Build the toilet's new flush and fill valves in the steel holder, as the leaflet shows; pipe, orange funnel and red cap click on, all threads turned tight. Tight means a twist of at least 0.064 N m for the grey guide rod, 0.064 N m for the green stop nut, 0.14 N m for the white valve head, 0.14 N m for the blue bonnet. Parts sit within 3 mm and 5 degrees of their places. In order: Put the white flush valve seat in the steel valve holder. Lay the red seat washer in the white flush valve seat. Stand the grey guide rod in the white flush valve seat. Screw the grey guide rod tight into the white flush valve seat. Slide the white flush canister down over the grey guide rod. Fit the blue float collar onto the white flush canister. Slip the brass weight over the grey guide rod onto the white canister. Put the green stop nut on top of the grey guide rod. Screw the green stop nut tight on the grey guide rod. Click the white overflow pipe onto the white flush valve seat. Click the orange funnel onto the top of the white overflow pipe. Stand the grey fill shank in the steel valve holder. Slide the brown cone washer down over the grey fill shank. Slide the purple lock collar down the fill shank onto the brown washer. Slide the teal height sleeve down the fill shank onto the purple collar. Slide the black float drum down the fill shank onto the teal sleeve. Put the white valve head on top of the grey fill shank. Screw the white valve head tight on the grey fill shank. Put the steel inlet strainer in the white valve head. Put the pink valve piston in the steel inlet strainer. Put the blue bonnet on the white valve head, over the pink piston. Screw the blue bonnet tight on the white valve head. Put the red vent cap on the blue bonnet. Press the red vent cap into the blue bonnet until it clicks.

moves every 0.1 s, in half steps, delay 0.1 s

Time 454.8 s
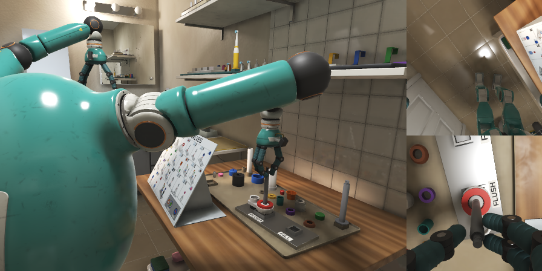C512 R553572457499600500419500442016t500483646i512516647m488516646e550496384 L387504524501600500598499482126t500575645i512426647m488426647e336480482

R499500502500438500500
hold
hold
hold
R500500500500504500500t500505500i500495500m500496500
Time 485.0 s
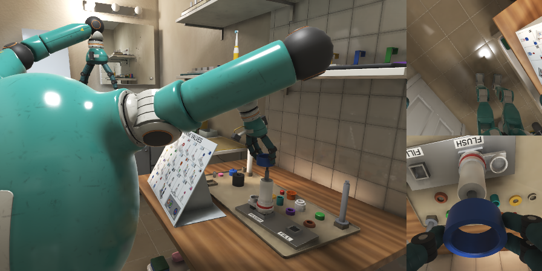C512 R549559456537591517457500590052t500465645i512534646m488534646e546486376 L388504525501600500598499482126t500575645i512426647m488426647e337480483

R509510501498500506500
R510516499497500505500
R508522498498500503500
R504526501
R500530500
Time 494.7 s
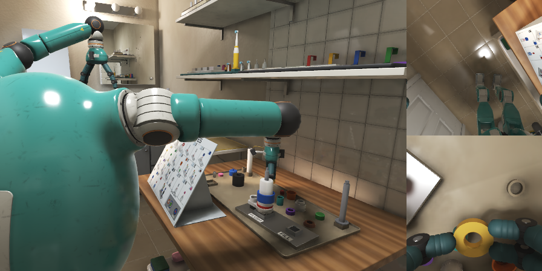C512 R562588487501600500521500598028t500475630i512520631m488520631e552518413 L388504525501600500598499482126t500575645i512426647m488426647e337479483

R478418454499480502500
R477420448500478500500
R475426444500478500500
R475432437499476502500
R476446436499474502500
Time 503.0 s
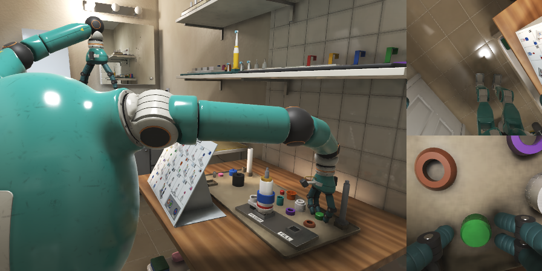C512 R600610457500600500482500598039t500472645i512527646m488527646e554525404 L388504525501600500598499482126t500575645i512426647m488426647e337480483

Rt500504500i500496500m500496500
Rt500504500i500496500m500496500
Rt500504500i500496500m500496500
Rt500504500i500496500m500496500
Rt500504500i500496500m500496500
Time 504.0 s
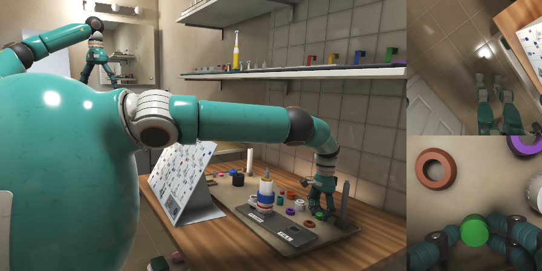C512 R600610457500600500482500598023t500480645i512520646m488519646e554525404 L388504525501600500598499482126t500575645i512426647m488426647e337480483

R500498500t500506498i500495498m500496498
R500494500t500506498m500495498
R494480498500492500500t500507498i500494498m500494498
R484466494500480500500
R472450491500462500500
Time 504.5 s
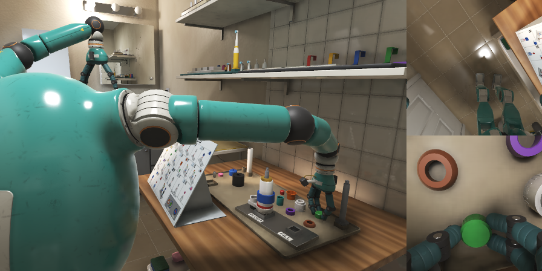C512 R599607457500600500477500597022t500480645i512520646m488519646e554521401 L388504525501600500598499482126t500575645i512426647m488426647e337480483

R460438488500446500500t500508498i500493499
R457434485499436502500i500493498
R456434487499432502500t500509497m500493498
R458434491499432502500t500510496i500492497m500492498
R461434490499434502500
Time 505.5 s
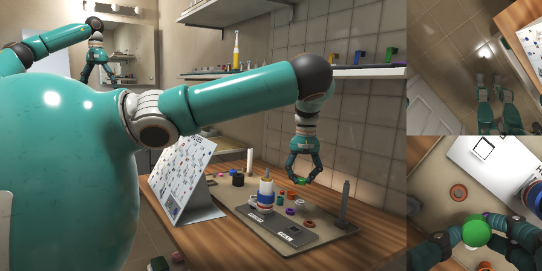C512 R576571451501600500400501507021t500481645i512519646m488519646e551493383 L388504525501600500598499482126t500575645i512426647m488426647e337480483

R458452498499434502500
R456458502499434502500
R455464506497432501500
R452472511499432502500
R449482514499434502500
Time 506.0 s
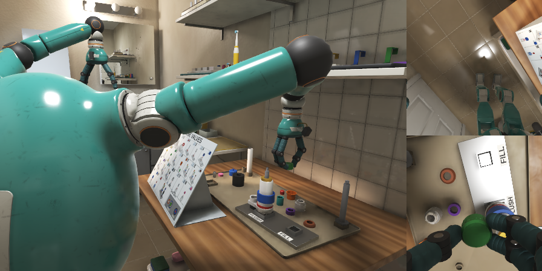C512 R565561452501600500413501451021t500481645i512519646m488519646e548488379 L388504525501600500598499482126t500575645i512426647m488426647e337480483

R448498520499438502500
R448514528499446502500
R464516522500466500500
R486508510500488500500
hold
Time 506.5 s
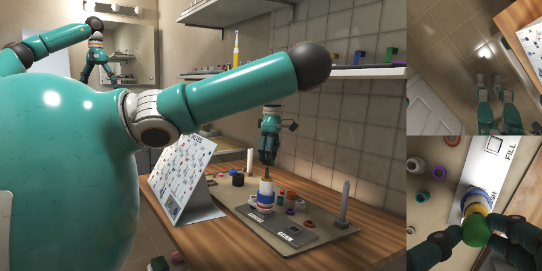C512 R553562457500600500444500417021t500481645i512519646m488519646e550492383 L388504525501600500598499482126t500575645i512426647m488426647e337480483

hold
R498504499501500503500
R496510499
R494512501501500503500
R494514501
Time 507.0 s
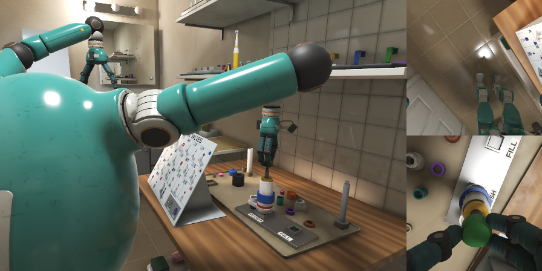C512 R552563457499600500444499417021t500481645i512519646m488519646e550492383 L388504525501600500598499482126t500575645i512426647m488426647e337480483

R498514499
R500510500
R500504500502500501500
hold
R500502500
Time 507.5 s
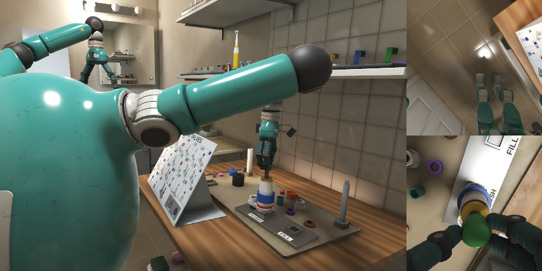C512 R552565457498600501444499417021t500481645i512519646m488519646e550492383 L388504525501600500598499482126t500575645i512426647m488426647e337480483

hold
R500500500500504500500
R500500500500524500500
R502502501500550500500
R502502501498580499500
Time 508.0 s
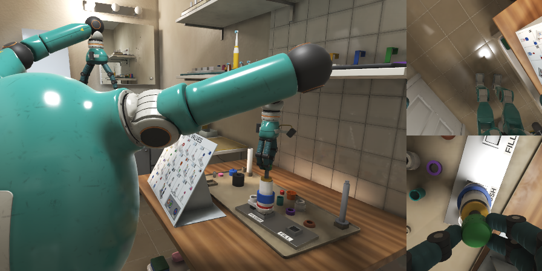C512 R552565457498600501434499425021t500481645i512519646m488519646e550492383 L388504525501600500598499482126t500575645i512426647m488426647e337480483

R500502500498602499500
R501502498500612500500
R501502498500614500500
R501502498498614499500
R501502498498614499500
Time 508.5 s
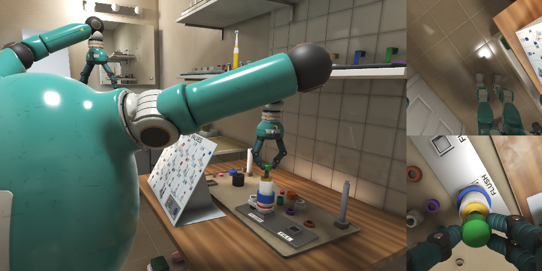C512 R552566457498600501403498524021t500481645i512519646m488519646e550492383 L388504525501600500598499482126t500575645i512426647m488426647e337480483

R500502500500614500500
R500500500500614500500
R498500499500614500500
R498502499500614500500
R500502500500614500500
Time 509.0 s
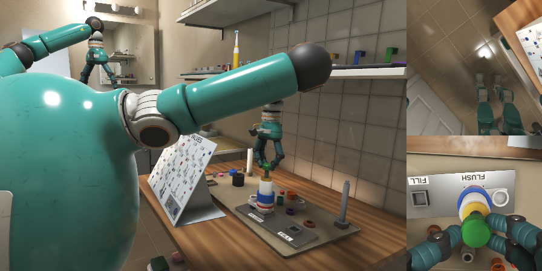C512 R552566456498600501466499594021t500481645i512519646m488519646e550491382 L388504525501600500598499482126t500575645i512426647m488426647e337480483

R500500500500616500500
R500500500500614500500
R500502500499614502500
R499502502499614502500
R499500502498614499500
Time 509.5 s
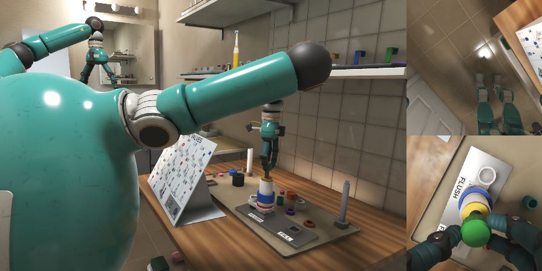C512 R552566456497600501574501567021t500481645i512519646m488519646e550491382 L388504525501600500598499482126t500575645i512426647m488426647e337480483

R499500502498614499500
R499502502500614500500
R499502502500614500500
R500500500498614499500
R500500500498614499500
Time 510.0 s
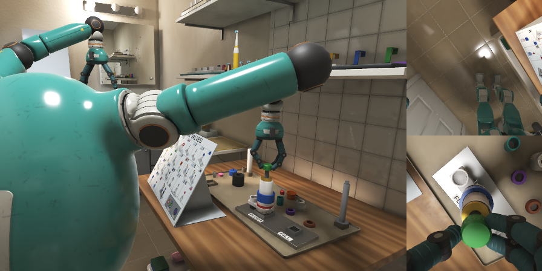C512 R552566456498600501597502476021t500481645i512519646m488519646e550492383 L388504525501600500598499482126t500575645i512426647m488426647e337480483

R501502503500616500500
R501500503500614500500
R502500501500606500500
R500500500500566500500
R500500500
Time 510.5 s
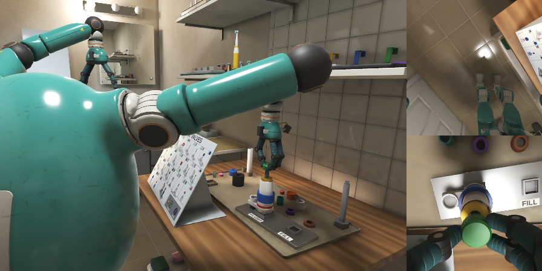C512 R552566457498600501531501405021t500481645i512519646m488519646e550492383 L388504525501600500598499482126t500575645i512426647m488426647e337480483

R500500500500504500500
hold
hold
R500500500500496500500t500507498i500494499m500494499
R500500500500492500500t500502499i500498499m500498499
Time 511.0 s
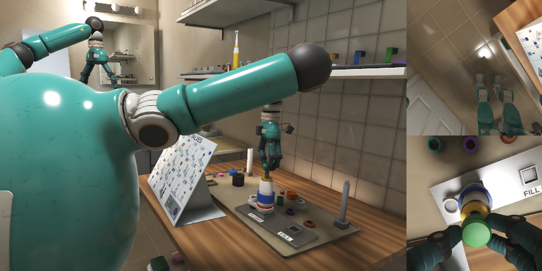C512 R552566457498600501528501404022t500481645i512519646m488519646e550492383 L388504525501600500598499482126t500575645i512426647m488426647e337480483

R500500500500484500500t500499500i500501500m500501500
R500502500500470500500t500498500i500502500m500502500
R500502500500438500500t500497500i500503500m500503500
R498500499500406500500t500497500i500504500m500504500
R498500499500394500500i500502500
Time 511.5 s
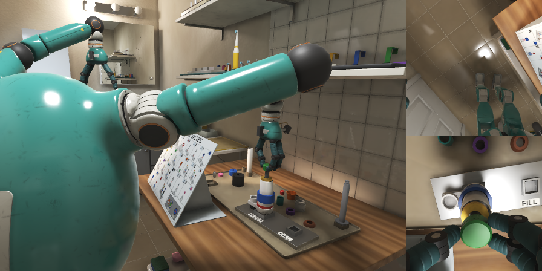C512 R552566457498600500561502420027t500477645i512522646m488521646e550492383 L388504525501600500598499482126t500575645i512426647m488426647e337480483

R501500498500392500500t500498500i500502500
R501500498500392500500t500498500
R500500500500392500500m500501500
R498500499500390500500i500501500
R499500497498390499500t500499500m500501500
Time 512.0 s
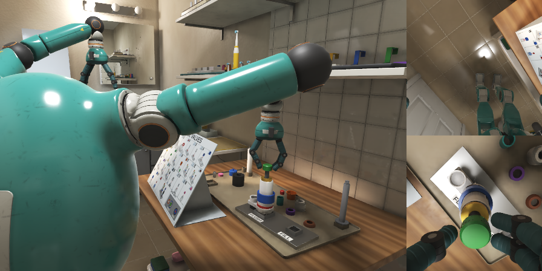C512 R552566456499600500599501510033t500474645i512525646m488524646e550492383 L388504525501600500598499482126t500575645i512426647m488426647e337480483

R501500498498392499500
R502500501500392500500
R502500501499390502500
R501500498497392501500
R500500500498392499500
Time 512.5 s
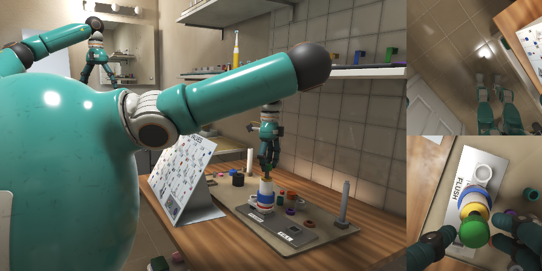C512 R552566456500600500542500591034t500474645i512525646m488525646e550492383 L388504525501600500598499482126t500575645i512426647m488426647e337480483

R502500501500392500500
R502500501499392502500
R502500501497392501500
R502500501497390501500
R502500501499390502500
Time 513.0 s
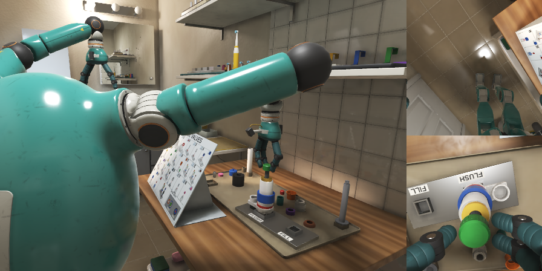C512 R552566456500600500436500577034t500474645i512525646m488525646e550492383 L388504525501600500598499482126t500575645i512426647m488426647e337480483

R499500502499392502500
R499500502497392501500
R499500502497392501500
R501500503499390502500
R499500502499392502500
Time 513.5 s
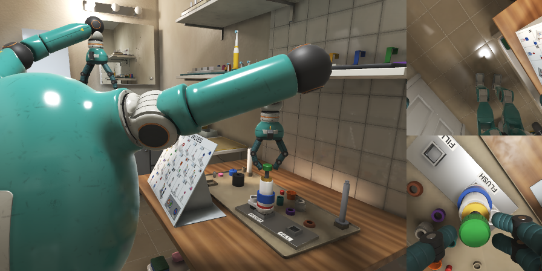C512 R552566457500600500400500495034t500474645i512525646m488525646e550492383 L388504525501600500598499482126t500575645i512426647m488426647e337480483

R500500500500392500500
R500500500500392500500
R498500499497398501500
R497500501497436501500
hold
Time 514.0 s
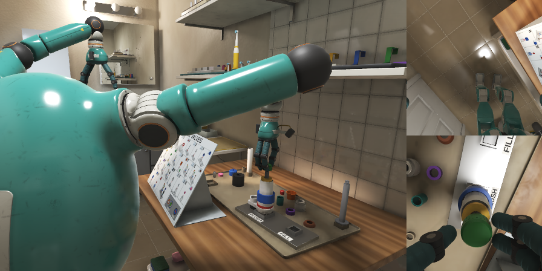C512 R552566457500600500450500414034t500474645i512525646m488525646e550493383 L388504525501600500598499482126t500575645i512426647m488426647e337480483

hold
hold
R500500500500504500500t500504500i500496500m500495500
R500500500500508500500
R500500500500520500500t500504500i500496500
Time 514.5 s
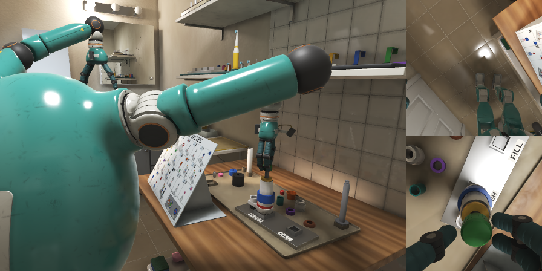C512 R552566457500600500448500414029t500476645i512523646m488522646e550493383 L388504525501600500598499482126t500575645i512426647m488426647e337480483

R501500498501536498500t500504500i500496500m500495500
R503500499503566499500t500504500i500495500m500495500
R503500499503592499500t500502500i500501500m500495500
R501500498500604500500t500503499i500498499m500498499
R500502500500608500500t500507497i500495498m500496498
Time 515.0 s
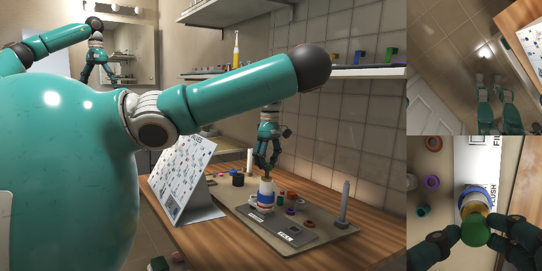C512 R552566457500600500406500465024t500479646i512521646m488519647e550492383 L388504525501600500598499482126t500575645i512426647m488426647e337480483

R500502500501608498500t500511496i500492498m500493497
R501500498501608498500
R501498498503608499500i500492498m500492498
R500500500503608499500
R498500499501606498500
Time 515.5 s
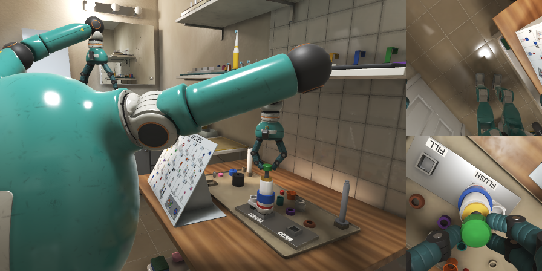C512 R552566456500600500416500554022t500480645i512519646m488518646e550492383 L388504525501600500598499482126t500575645i512426647m488426647e337480483

R498500499501606498500
R499500497501608498500
R498500499501608498500
R498500499501608498500
R498500499503608499500
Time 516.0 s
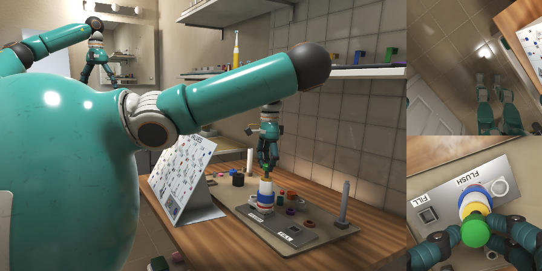C512 R552566456500600500502500600021t500480645i512519646m488518646e550491383 L388504525501600500598499482126t500575645i512426647m488426647e337480483

R500500500503608499500
R499500502501608498500
R499500502500606500500
R499500502503606499500
R499500502503608499500
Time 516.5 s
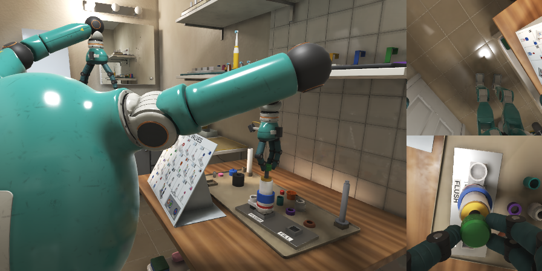C512 R552566456500600500586500551021t500480645i512519646m488518646e550491383 L388504525501600500598499482126t500575645i512426647m488426647e337480483

R497500501501608498500
R499500502501608498500
R500500500503606499500
R502500501503608499500
R501500503501608498500
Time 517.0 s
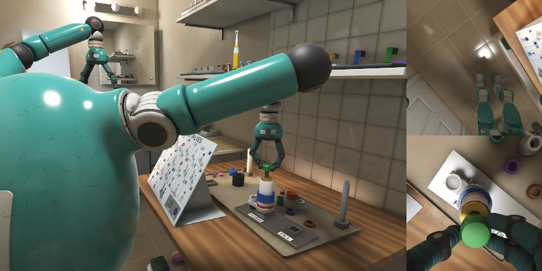C512 R552566456500600500589500454021t500480645i512519646m488518646e550492383 L388504525501600500598499482126t500575645i512426647m488426647e337480483

R501500503501608498500
R500500500503600499500
R500498500502562501500
R500500500500522500500
hold
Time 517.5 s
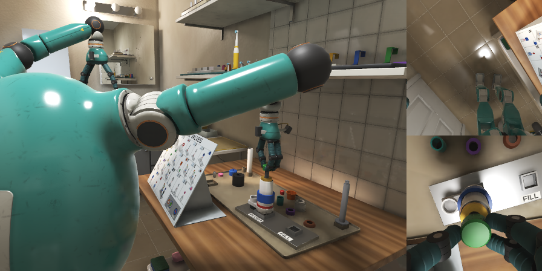C512 R552566457500600500529500404021t500480645i512519646m488518646e550492383 L388504525501600500598499482126t500575645i512426647m488426647e337480483

R500498500
Rt500507498i500494498m500494498
R500500500500498500500t500502499i500498499m500498499
R500500500500494500500t500499500i500501500m500501500
R500500500500484500500t500498500i500502500m500502500
R500500500499468502500t500497500i500503500m500503500
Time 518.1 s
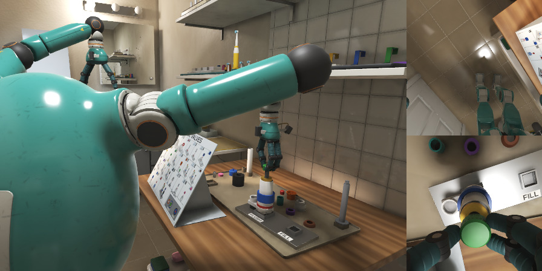C512 R552566457500600500535500406025t500478645i512521646m488520647e550492383 L388504525501600500598499482126t500575645i512426647m488426647e337480483

R498500499499436502500t500496500i500504500m500504500
R498500499499408502500t500497500
R501500498497396501500t500499500
R501500498498392499500m500502500
R500500500500392500500t500499500m500502500
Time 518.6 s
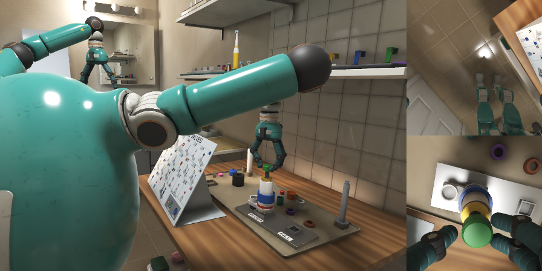C512 R552566456500600500588500453032t500475645i512525646m488523647e550492383 L388504525501600500598499482126t500575645i512426647m488426647e337480483

R499500497499392502500
R501500498499392502500
R501500498497392501500
R501500498497392501500
R500500500499390502500
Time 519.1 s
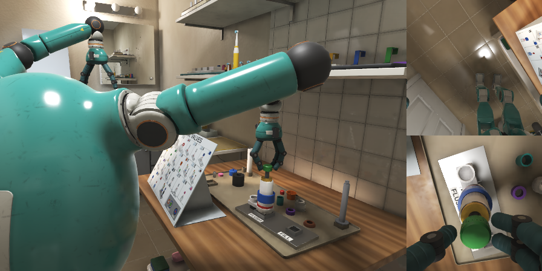C512 R552566456500600500586500551034t500474645i512525646m488525647e550491383 L388504525501600500598499482126t500575645i512426647m488426647e337480483

R502498501499392502500
R502500501497392501500
R502500501497392501500
R503500499499392502500
R503500499499392502500
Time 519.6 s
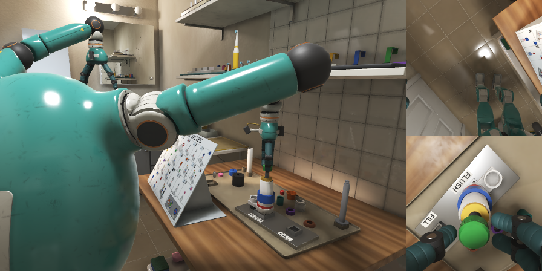C512 R552566456500600500491500600034t500474645i512525646m488525647e550491383 L388504525501600500598499482126t500575645i512426647m488426647e337480483

R500500500497392501500
R499500502497392501500
R501500503499392502500
R502500501499390502500
R500500500499390502500
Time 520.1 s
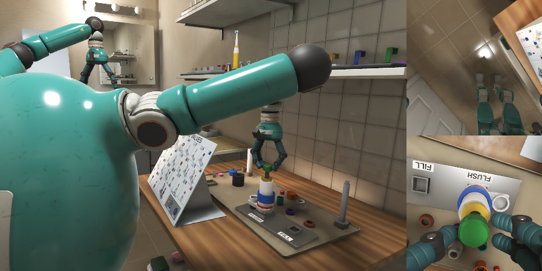C512 R552566457500600500410500543034t500474645i512525646m488525647e550492383 L388504525501600500598499482126t500575645i512426647m488426647e337480483

R499500502499392502500
R499500502498392499500
R499500502498392499500
R500500500499392502500
R500500500499392502500
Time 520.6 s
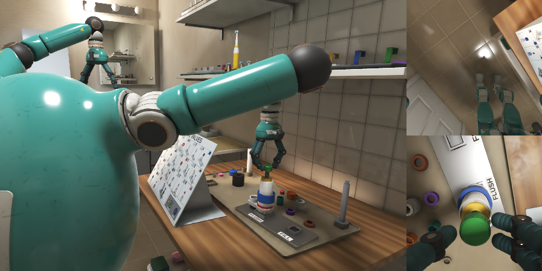C512 R552566457500600500411500454034t500474645i512525646m488525647e550492383 L388504525501600500598499482126t500575645i512426647m488426647e337480483

R498500499497400501500
R497500501498438499500
R499500502500478500500
hold
hold
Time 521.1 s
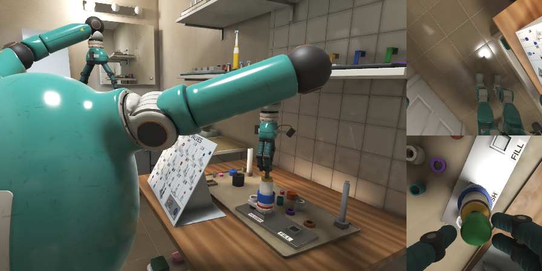C512 R552566457500600500452500412034t500474645i512525646m488525647e550492383 L388504525501600500598499482126t500575645i512426647m488426647e337480483

R500500500500504500500t500504500i500496500m500496500
R500500500500510500500i500495500m500495500
R500500500500520500500t500504500m500495500
R501500498500536500500t500504500i500495500m500495500
R503502499501566498500t500504500i500495500m500495500
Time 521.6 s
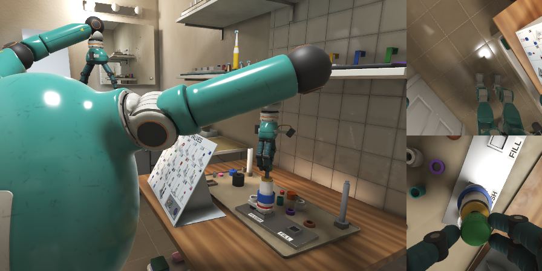C512 R552566457500600500438500422025t500478645i512520647m488520647e550492383 L388504525501600500598499482126t500575645i512426647m488426647e337480483

R502500501503592499500t500499500i500501500m500495500
R500500500503604499500t500502499i500498499m500498499
R501502498501608498500t500507498i500495498m500496498
R501502498501608498500t500512496i500492497m500494497
R500500500503608499500m500493497
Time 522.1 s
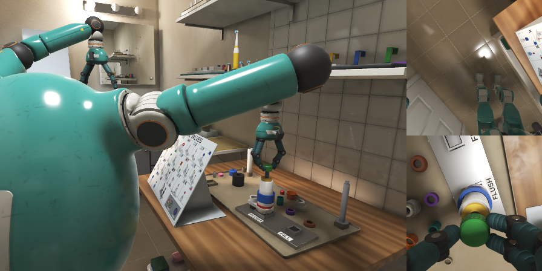C512 R552566457500600500400500505022t500480645i512519646m488518646e550492383 L388504525501600500598499482126t500575645i512426647m488426647e337480483

R500500500503608499500i500492498m500492498
R501500498501606498500
R501498498501608498500
R498500499503608499500
R498500499503608499500
